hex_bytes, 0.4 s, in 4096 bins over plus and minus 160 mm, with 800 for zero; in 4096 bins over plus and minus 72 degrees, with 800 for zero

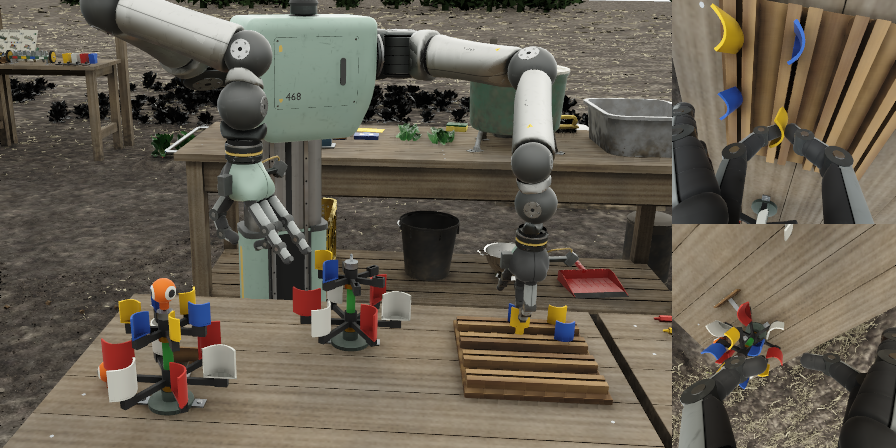R -145 416 1140, -1 100 1, 84 1 -54, 34, tips 0 -27 129, 23 102 129, 0 25 131, -23 101 131. L 374 621 1330, 0 100 9, 1 9 -100, 0, tips 0 9 144, 23 -97 134, 0 -7 145, -23 -96 135. Base. Camera 1550, 0 31 95, 100 -1 0

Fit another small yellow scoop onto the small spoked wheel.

7FF7FC800800800800B9E8008008008008008008008008008008008003B17DF58D7E682EA18FFF8007F380380085B8518008197F6800837826800800800
